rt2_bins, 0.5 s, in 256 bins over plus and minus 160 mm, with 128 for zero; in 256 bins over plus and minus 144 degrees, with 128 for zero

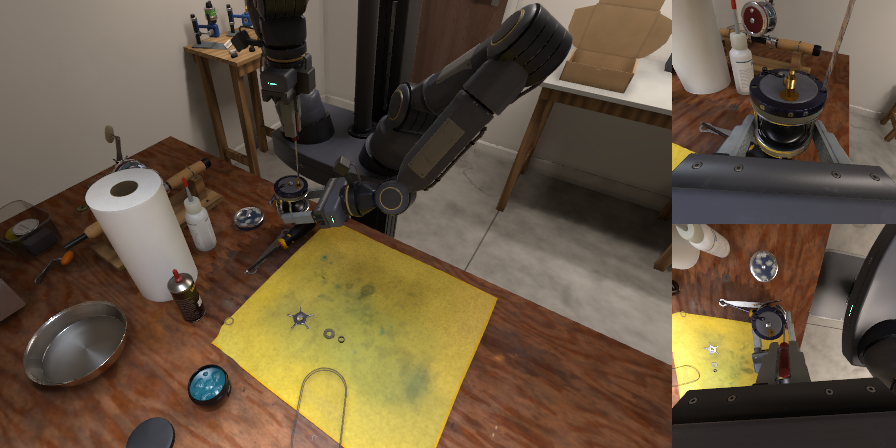R 385 88 242, 0 0 -100, -97 -25 0, 11. L 413 99 72, 31 -89 -34, -95 -32 -1, 69. Base. Camera 863 514 594, -60 -41 -69, -56 83 0

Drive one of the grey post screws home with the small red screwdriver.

0 125 129 128 128 128 71 255 128 128 128 128 128 128 117 128 128 128
